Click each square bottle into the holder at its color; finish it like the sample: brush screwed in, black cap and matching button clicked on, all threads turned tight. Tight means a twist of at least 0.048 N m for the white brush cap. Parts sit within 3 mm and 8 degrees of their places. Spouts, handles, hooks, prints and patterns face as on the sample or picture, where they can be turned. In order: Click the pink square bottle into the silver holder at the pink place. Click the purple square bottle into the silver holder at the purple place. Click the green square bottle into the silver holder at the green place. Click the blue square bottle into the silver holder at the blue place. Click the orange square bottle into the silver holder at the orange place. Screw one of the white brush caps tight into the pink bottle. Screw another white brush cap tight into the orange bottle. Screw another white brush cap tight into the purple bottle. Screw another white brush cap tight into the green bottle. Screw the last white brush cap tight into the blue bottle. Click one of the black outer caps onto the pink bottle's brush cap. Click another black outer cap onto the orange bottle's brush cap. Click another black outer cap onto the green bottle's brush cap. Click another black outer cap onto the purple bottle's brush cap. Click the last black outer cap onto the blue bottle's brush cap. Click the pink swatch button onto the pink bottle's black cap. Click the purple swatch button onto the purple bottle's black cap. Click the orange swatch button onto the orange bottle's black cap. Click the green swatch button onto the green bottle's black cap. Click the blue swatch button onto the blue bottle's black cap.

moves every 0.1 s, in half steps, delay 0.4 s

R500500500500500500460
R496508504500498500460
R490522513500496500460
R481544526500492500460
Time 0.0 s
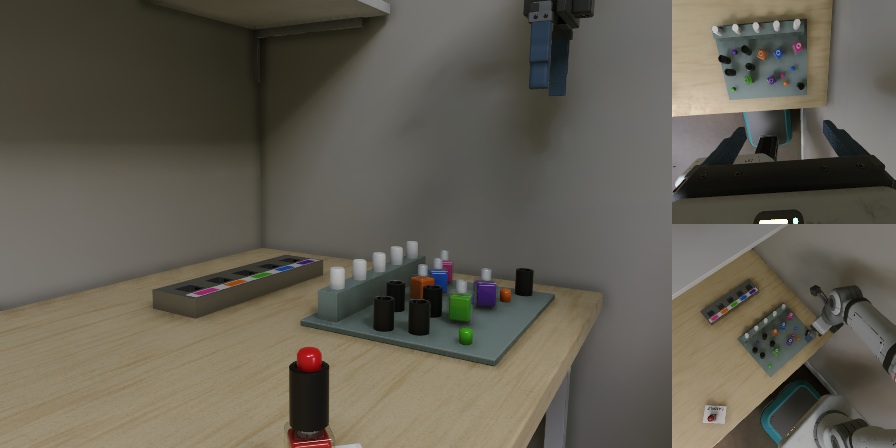C508 R563485437500600500551500586110e602379367

R469568539500488500460
R462584546500484500460
R459590549500484500460
R459590552501484501466
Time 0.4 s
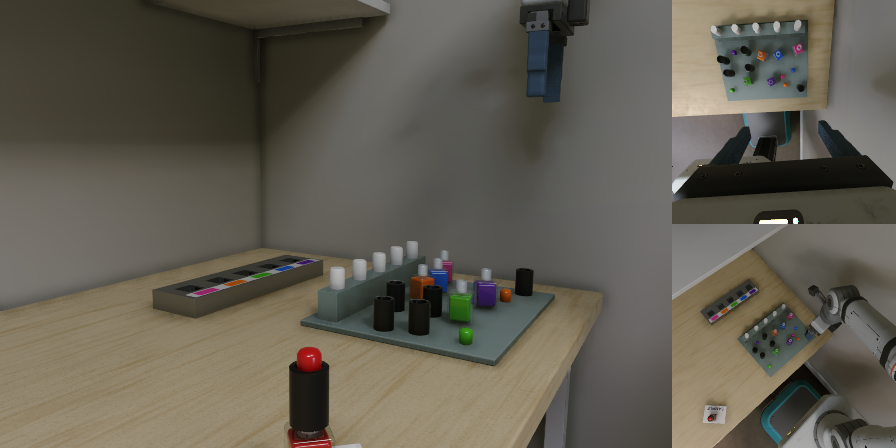C508 R562489439500600500549500587092e601380369

R459590552501484501500
R458590551501484501500
R458590551501482501500
R460590551501482501500
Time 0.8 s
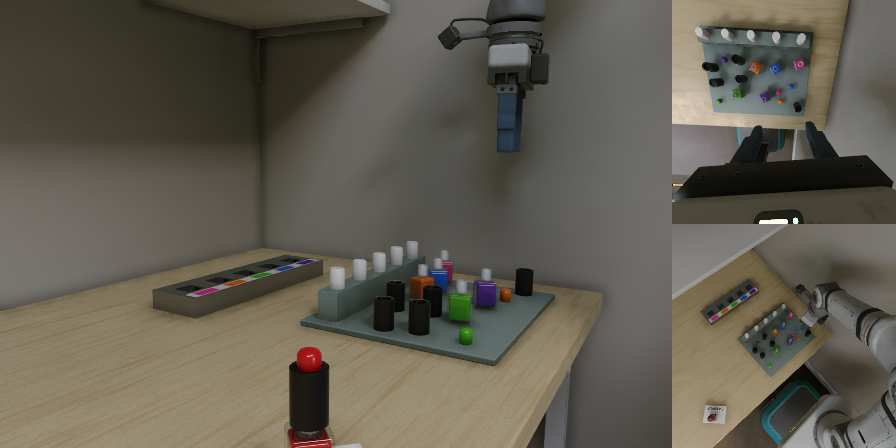C508 R554507449501600499539501592056e590385386

R462588549501484501500
R467572541501488501500
R477548528500492500500
R489524514
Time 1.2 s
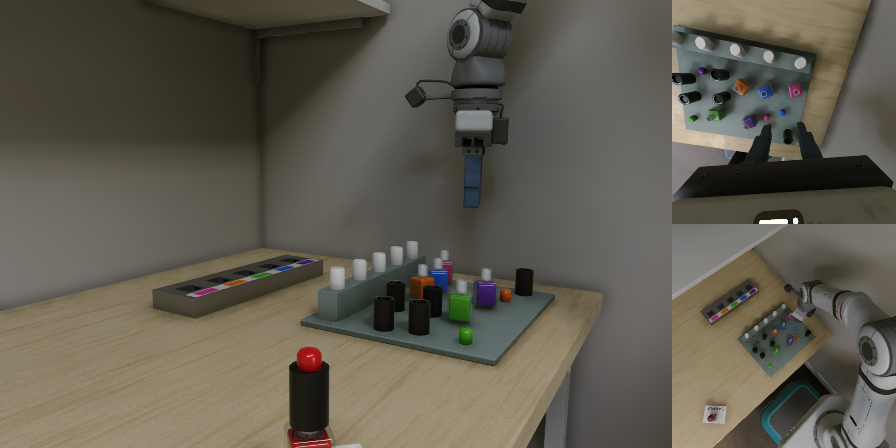C508 R545526460500600499527501596036e579397405

R497508506501498501500
hold
R500498500
hold
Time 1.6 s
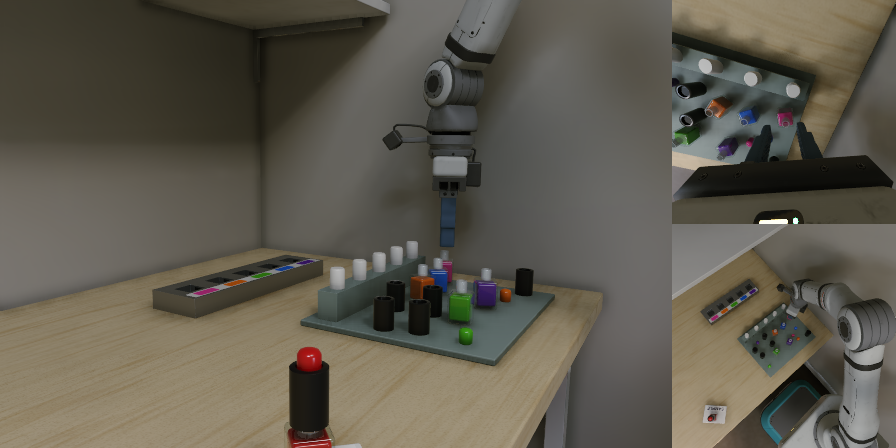C508 R539540468500600499519501598036e570409417

R500512500
R500530500501498499500
R500542500501496499500
R499544499
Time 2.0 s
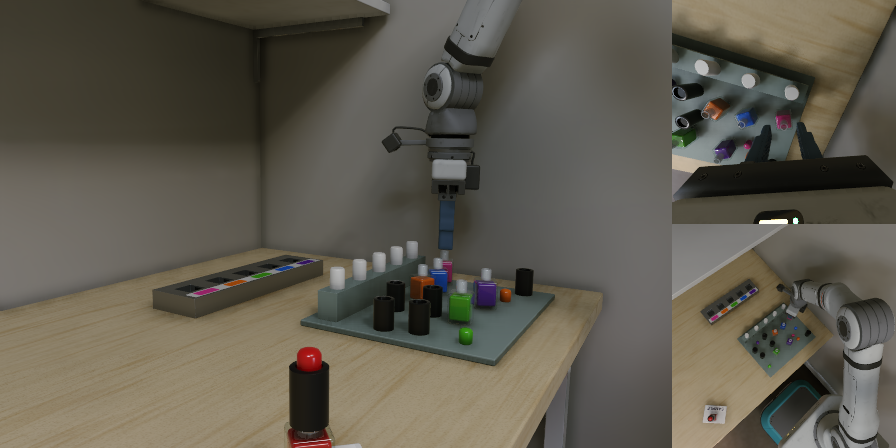C508 R538541468500600500518500598036e570410417

R500530500
R500514500
hold
R501500499500500500464
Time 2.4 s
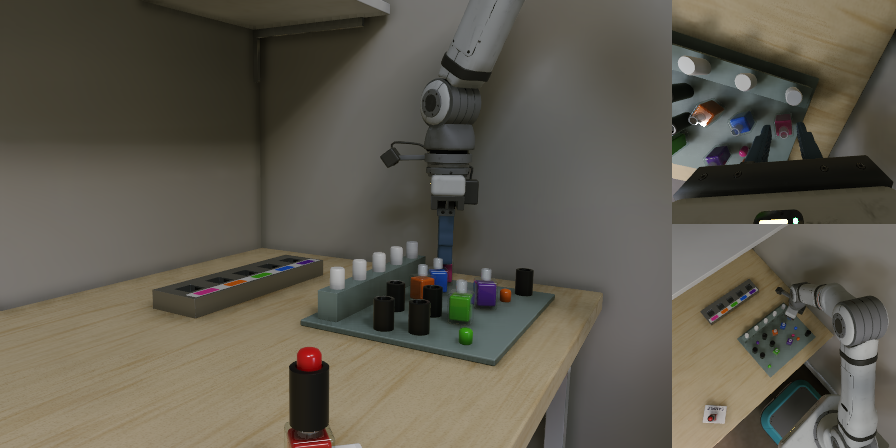C508 R538546468500600500517500599036e568413420

hold
R500498500
hold
hold
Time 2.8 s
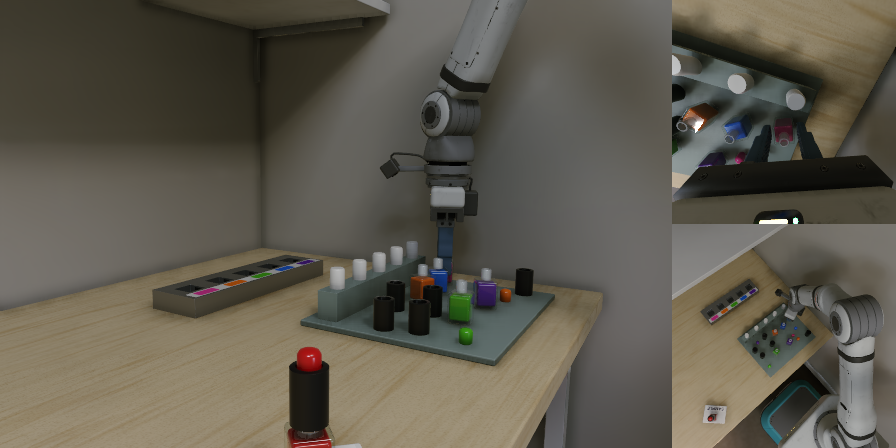C508 R538550468500600500517500599036e567416421

hold
R500484500
R499464499
R490436496500502500500
R476420491
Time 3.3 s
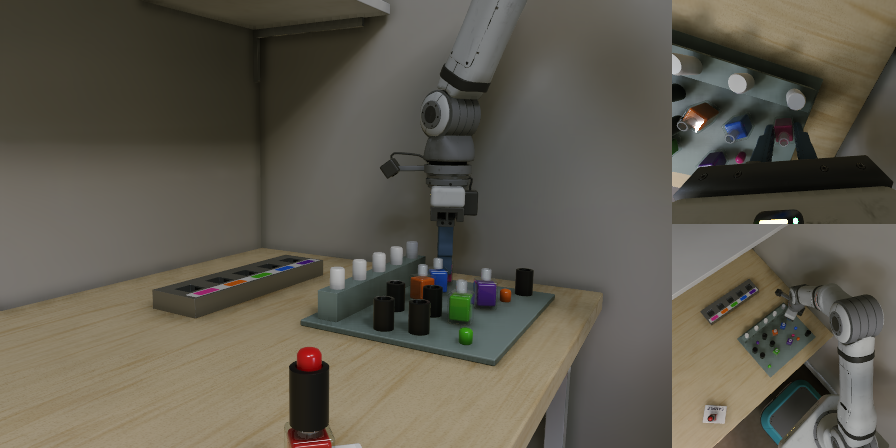C508 R538550468500600500517500599027e567415421

R450428483500506500500
R426452477500510500500
R404480473500512500500
R397498469499514501500
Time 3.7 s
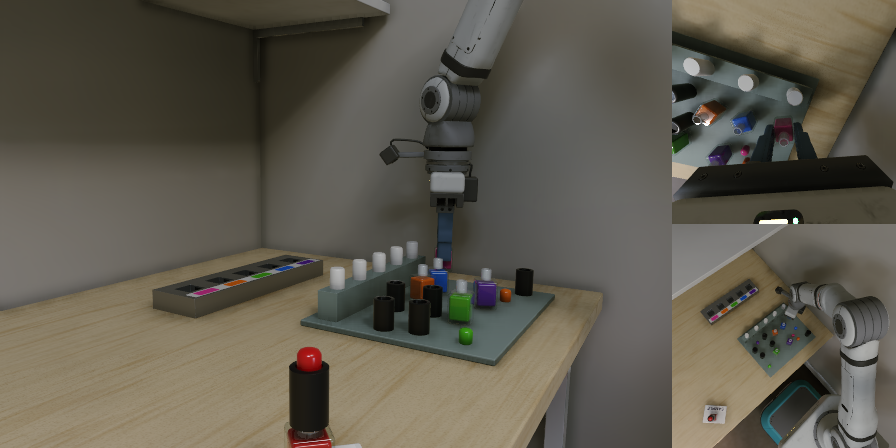C508 R538545468500600500517500599027e569411418

R396508468499514501500
R397510469499512501500
R394512469500512500500
R394510469500514500500
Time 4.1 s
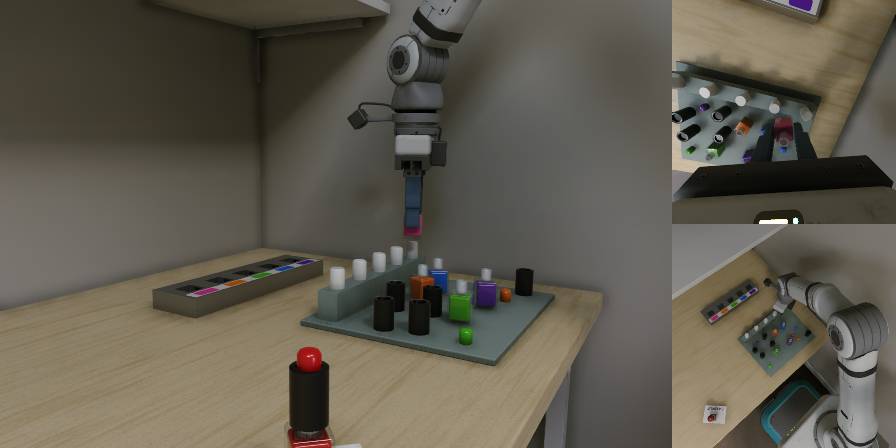C508 R523532463501600501523499597027e564408411

R396510468500514503500
R396510468500512503500
R396510468500512500500
R396510468500512500500
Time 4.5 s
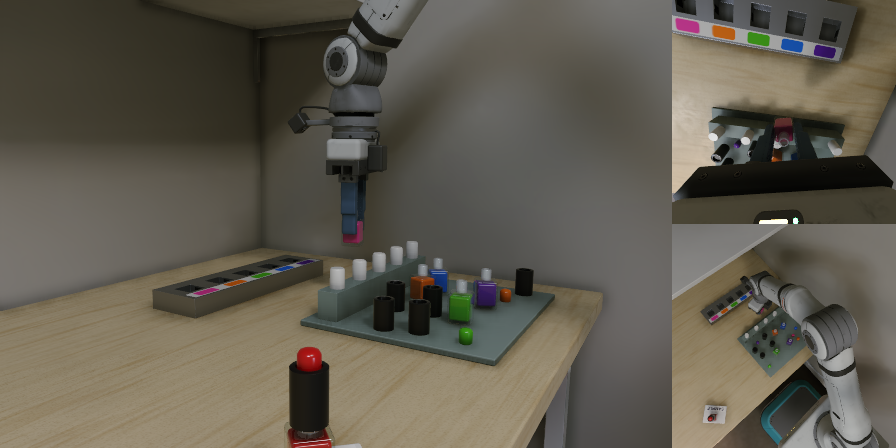C508 R503534457501600500532500595027e552415408

R397510469499514501500
R397510469500514503500
R404510470501512501500
R417512474500510500500
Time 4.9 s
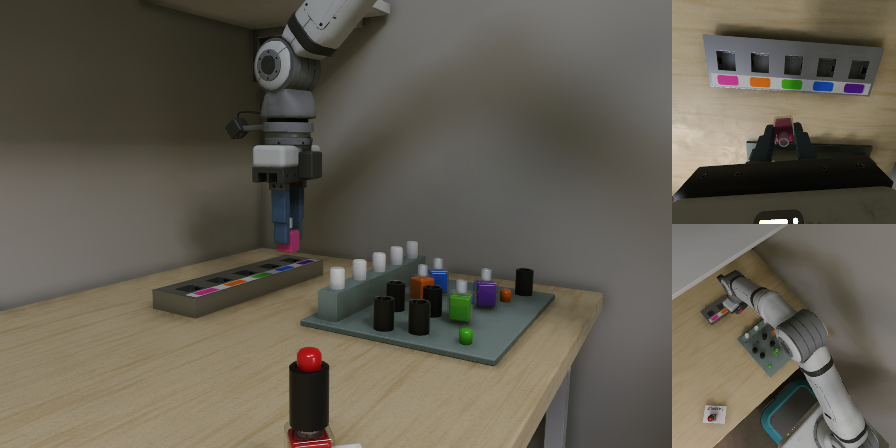C508 R477536450501600500542499591027e540425405

R447516483499506501500
R474520492500504503500
R493512499
hold
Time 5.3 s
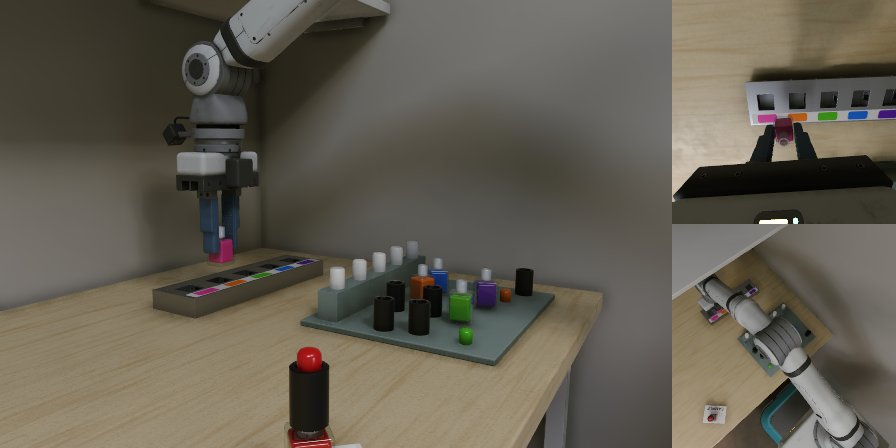C508 R456539443501600500551499586027e528439401

hold
R500500500
hold
R500510503499500499500
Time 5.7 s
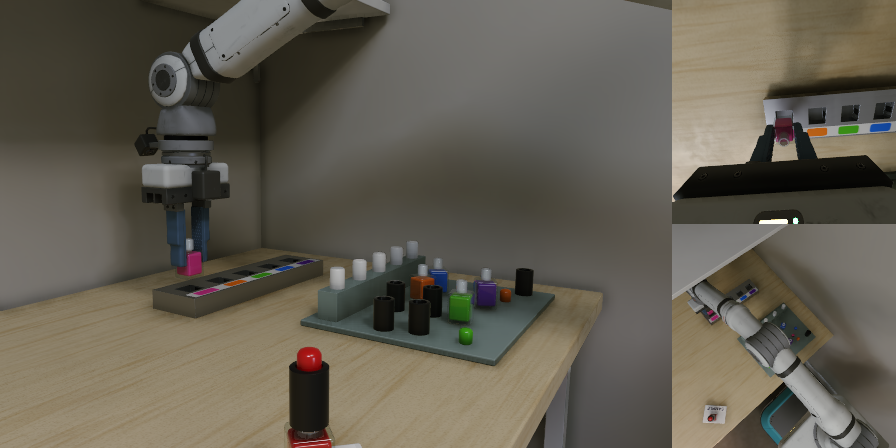C508 R448542441500600500554500584027e524448400

R500518503
R500526503
R500526500
R501528499
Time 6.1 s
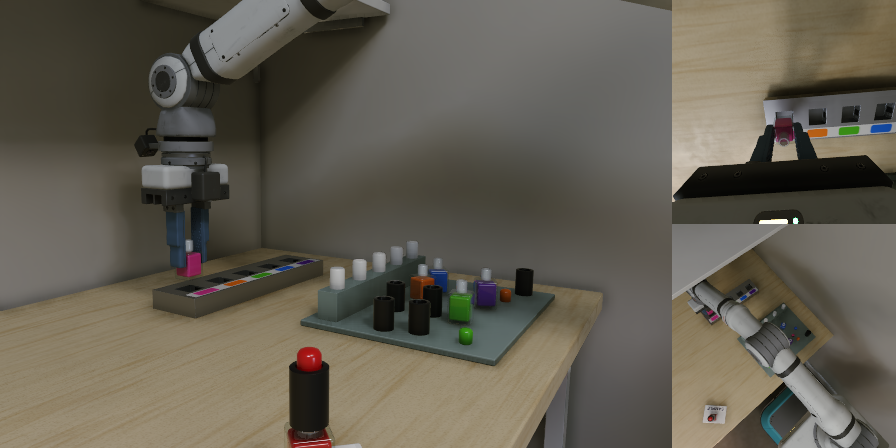C508 R448543441500600500554500584027e524448400

R503528500
R503526500
R504526498
R504528498
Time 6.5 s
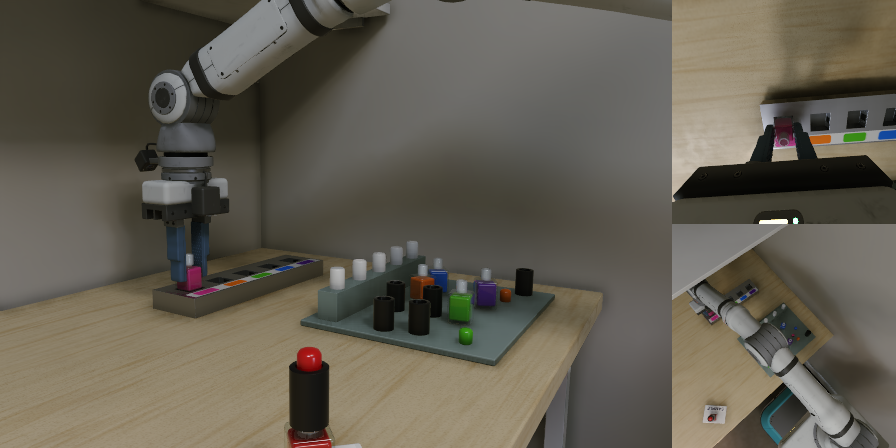C508 R448548441501600500554500584027e523452401

hold
hold
R504520498
R501512499
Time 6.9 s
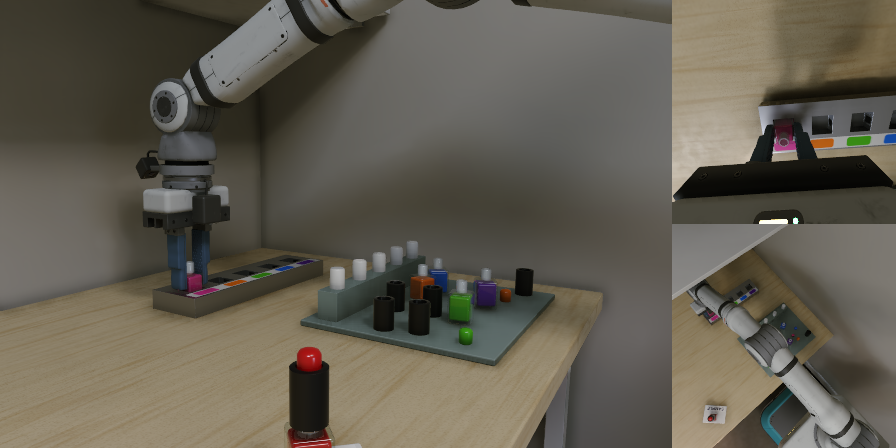C508 R448550441500600500554500584027e523454401

R500504500
R500496500499500499500
hold
R500494500
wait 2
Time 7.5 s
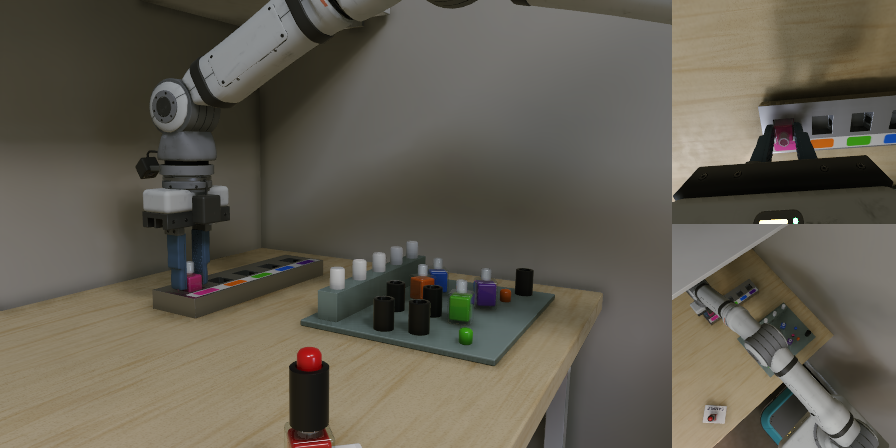C508 R448550441500600500554500584027e523454401

R500498500500500500500
hold
hold
hold
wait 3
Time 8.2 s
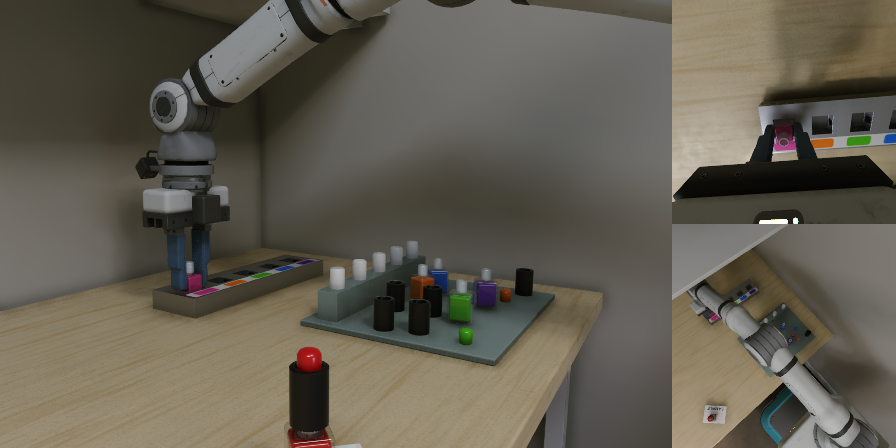C508 R448550441500600500554500584027e523453401

hold
R500500500500500500510
R500500500500500500509
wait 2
R501496499
R501478499499500499500
R503460500
R507452501
R520456499500498500500
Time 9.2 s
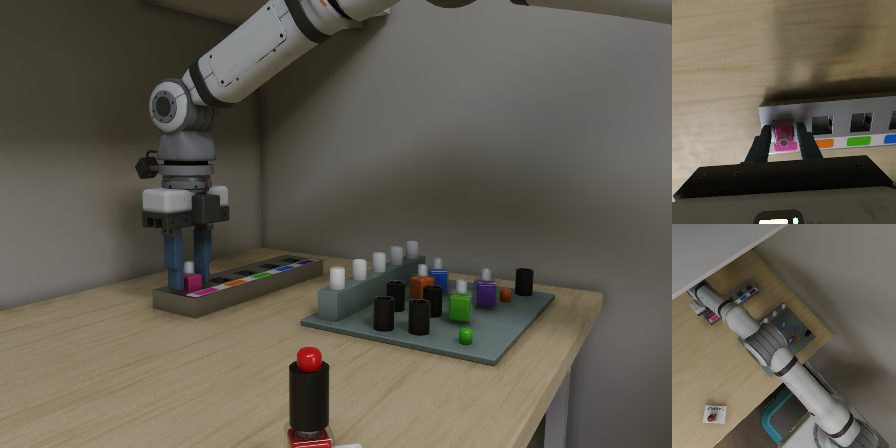C508 R448550441500600500554500584036e523453401

R554472498500494500500
R586486496500488500500
R607492494500486500500
R613496494501484499500
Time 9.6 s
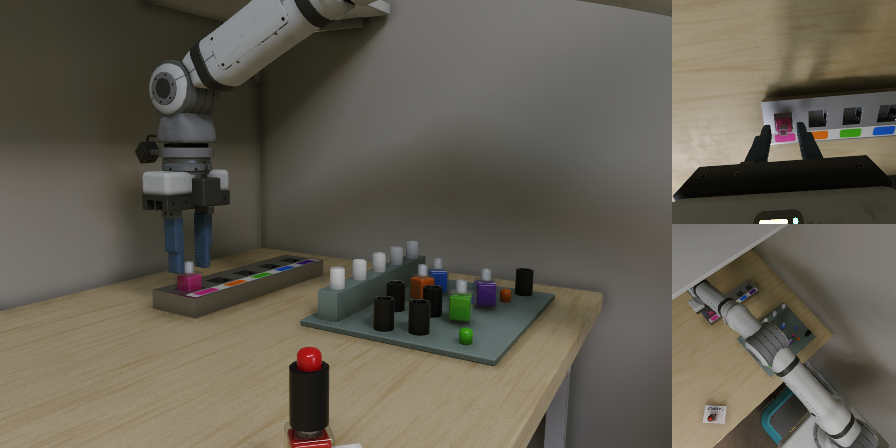C508 R448543441501600499554500584036e524449401

R616498494501484499500
R616498494499484499500
R619496494499484499500
R617496495499484499500
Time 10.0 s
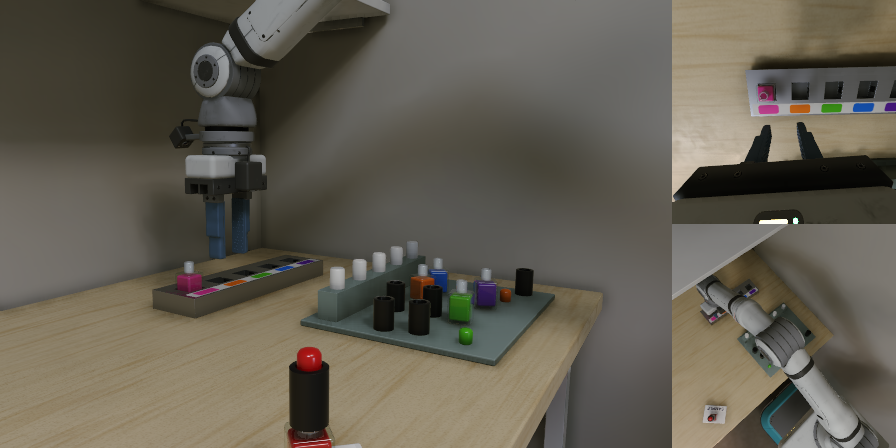C508 R464539441500600499548500588036e532431400

R616496494501484499500
R616498494501484499500
R616498494499484499500
R614498495499486499500
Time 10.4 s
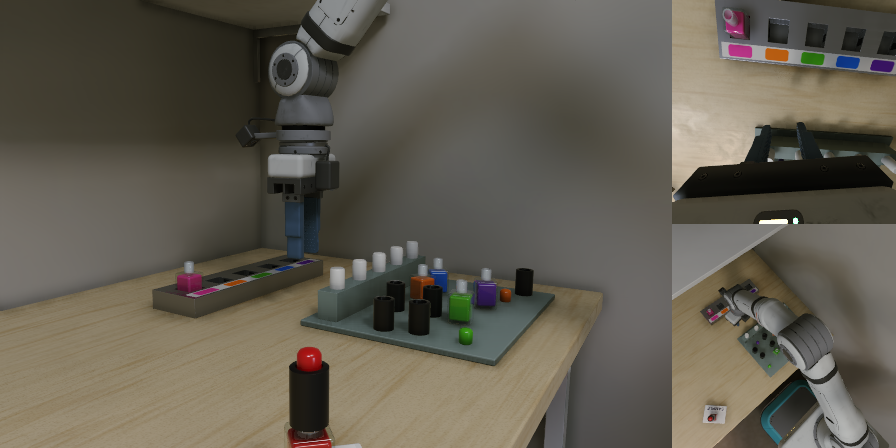C508 R486539440500600500538500592036e545416400

R614496495501486499500
R613496494501484499500
R606498496499486499500
R590502497499488499500
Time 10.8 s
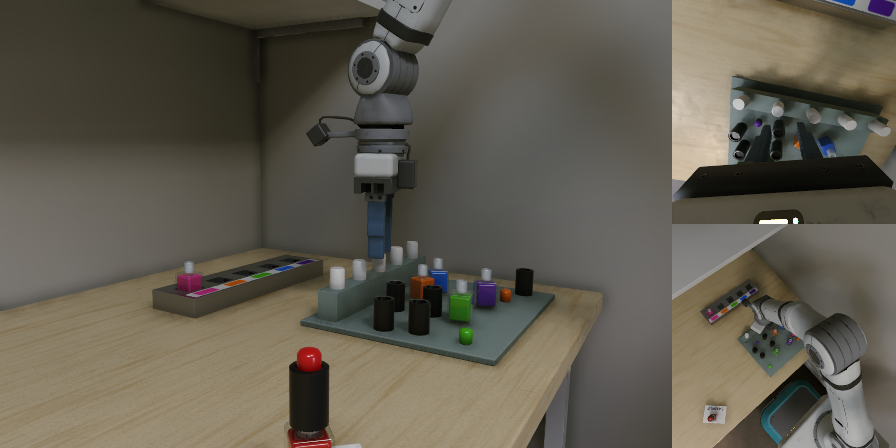C508 R514538438500600500525500597036e557405400

R557512498500490500500
R527520498501494499500
R508516500
hold
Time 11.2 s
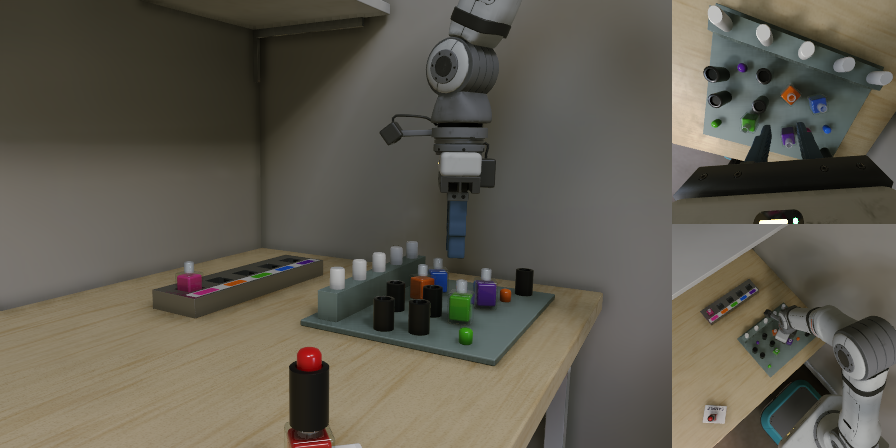C508 R536537437500600500515500599036e569398401

hold
hold
R500508500
R500520500
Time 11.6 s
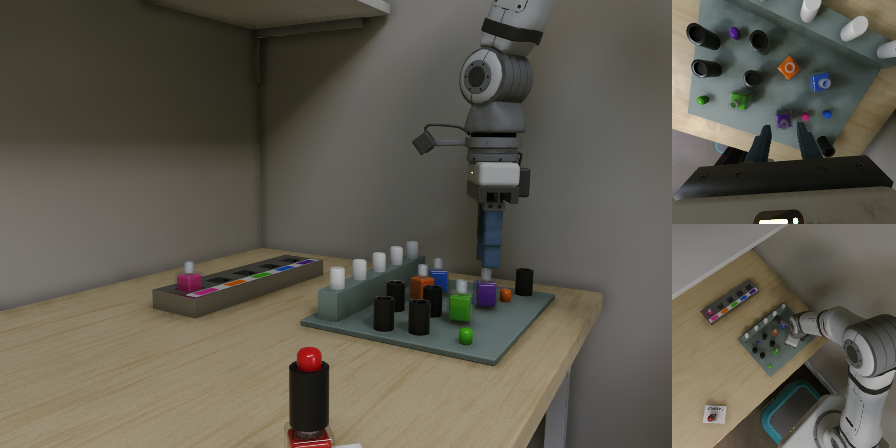C508 R546540437501600500510500600036e572398403

R500534500499500501500
R497540500
R500536500
R500524500
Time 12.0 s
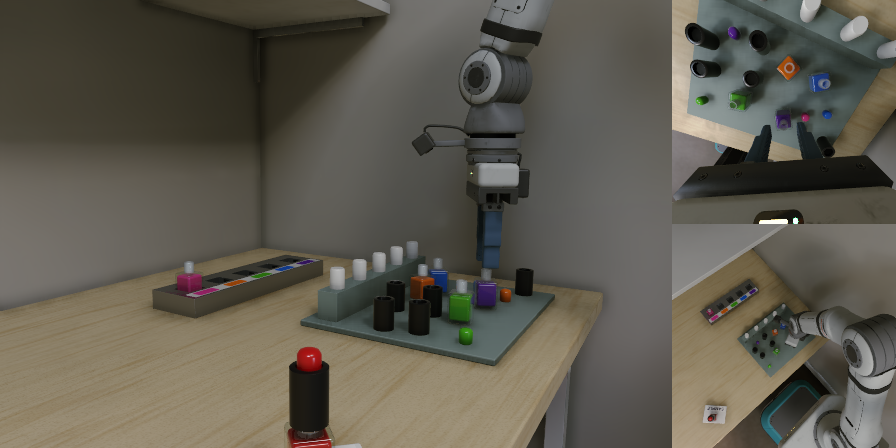C508 R546541437501600500510500600036e571399403

R500512500
R500504500
hold
R501500499500500500464
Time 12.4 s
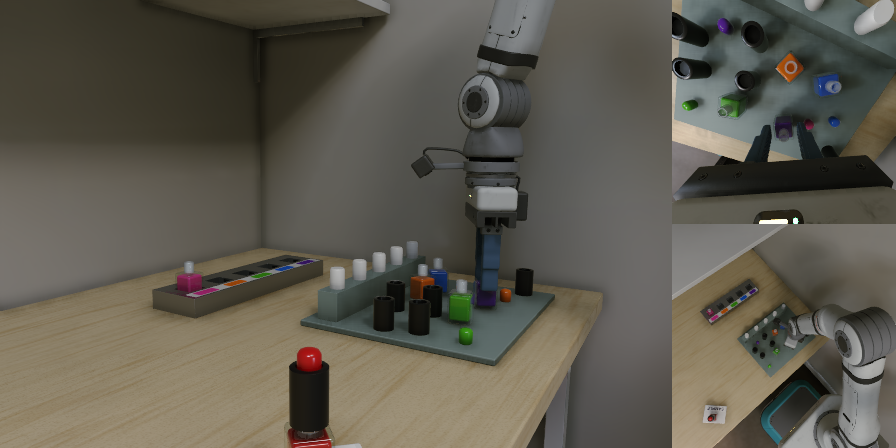C508 R546548437500600499509501600036e568404408

hold
hold
hold
hold
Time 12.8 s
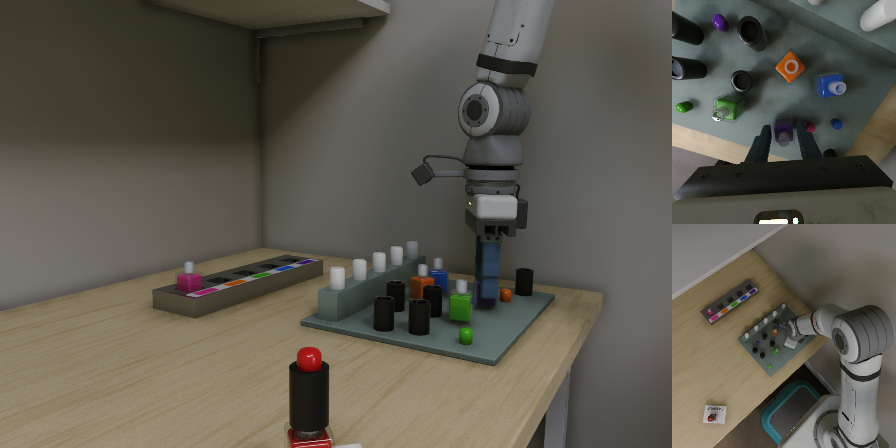C508 R546550436500600499510501600036e567405409

hold
R500482500
R497460503
R485436510500502500500
R471424522500504500500
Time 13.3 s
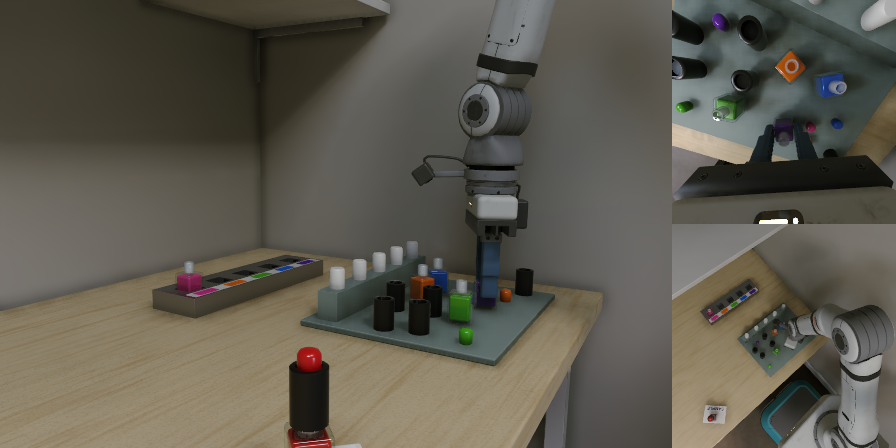C508 R546550436500600499510501600028e567405409

R446436540500510500500
R424460557500514500500
R411482568500516500500
R410496569500518500500
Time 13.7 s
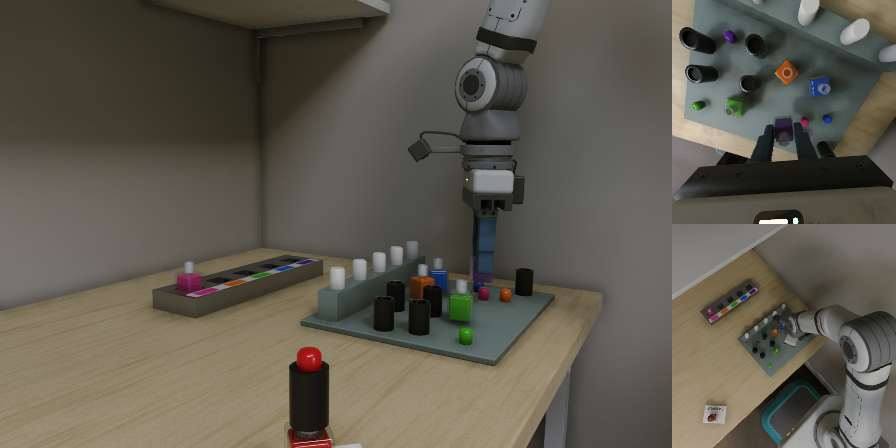C508 R544540438500600500511500599027e570400405

R410500569500518500500
R410500569500518500500
R407500569501516501500
R409500568501516501500
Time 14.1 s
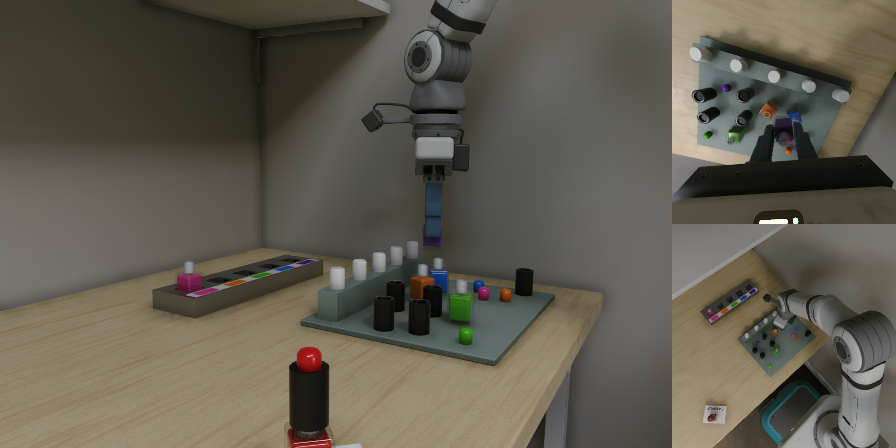C508 R528533450501600499521501598027e568401404

R410498569501518501500
R409500571501518501500
R409500571501516501500
R411504568501516501500
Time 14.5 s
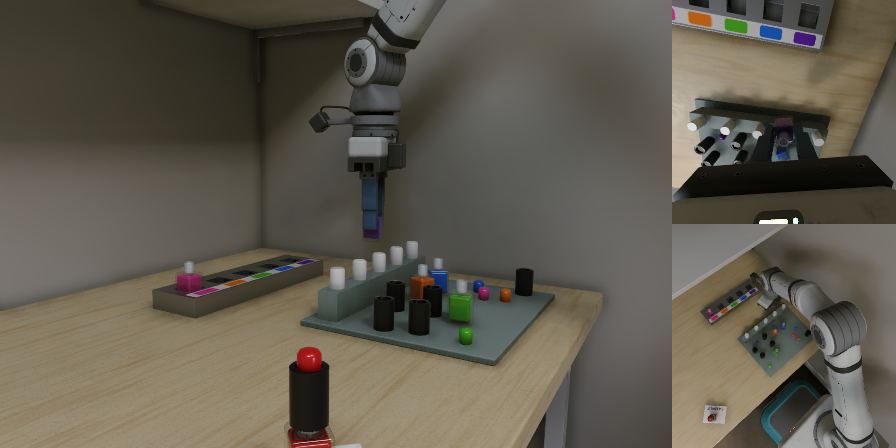C508 R508533465501600499533500594027e557413412

R425522559501516501500
R442542544501514501500
R467548526501510501500
R488540510501506501500
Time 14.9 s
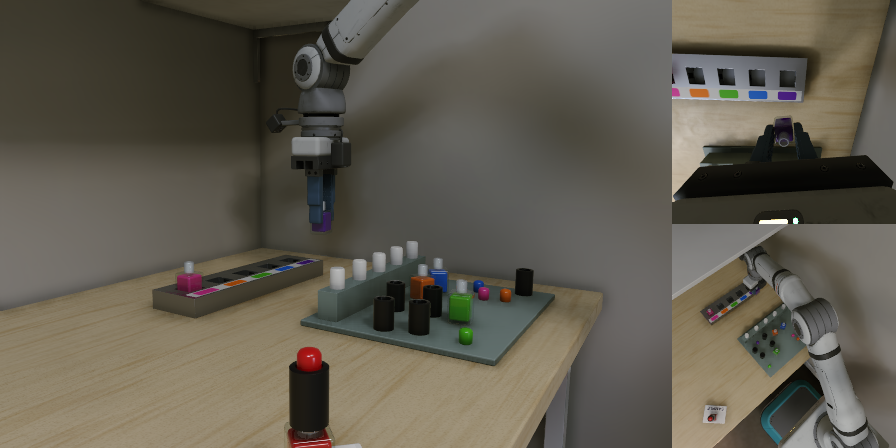C508 R491533479501600499544500590027e547431419

R497522503
R499506501500502500500
R500500500
hold
